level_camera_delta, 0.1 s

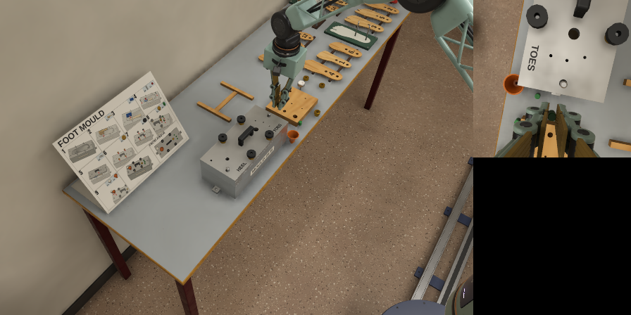R 161 1036 1079, -1 100 1, -84 -1 54, 11. Base. Camera 1187, 0 79 62, 100 -1 0

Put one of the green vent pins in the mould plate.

R471467468499495499489 B500500500
